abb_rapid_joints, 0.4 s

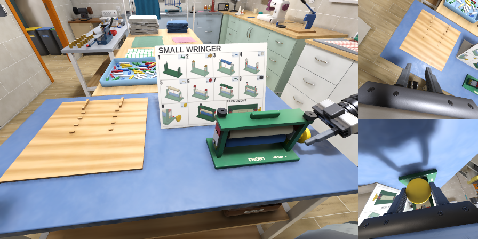R joints 106 99 -122 65 -38 92 -113, 291 -537 921, 22 73 -64, -96 29 0, 56. L joints 125 49 -79 108 -77 105 -119, 407 201 1223, 42 0 -91, 0 -100 0, 35. Torso joints 397. Base. Head -23 40. Camera 118 -34 1280, 71 -30 -64, -39 -92 0
T_ROB_R: MoveAbsJ [105.7,98.9,-122.0,65.3,-37.9,91.9,-112.9], vmax, fine, tool0;
T_ROB_R: g_MoveTo 56.3;
T_ROB_L: MoveAbsJ [125.4,49.4,-79.1,108.3,-77.2,105.3,-118.6], vmax, fine, tool0;
T_ROB_L: g_MoveTo 35.1;
Set_torso [397.4];
Set_base [0.0,0.0,0.0];
Set_head [-23.1,40.0];

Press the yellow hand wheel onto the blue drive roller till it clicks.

T_ROB_R: MoveAbsJ [105.2,99.2,-122.2,68.1,-37.7,89.7,-112.0], vmax, fine, tool0;
T_ROB_R: g_MoveTo 44.2;
T_ROB_L: MoveAbsJ [125.2,49.5,-79.1,108.2,-77.3,105.3,-118.9], vmax, fine, tool0;
Set_base [0.0,-0.1,0.0];
Set_head [-22.9,40.0];
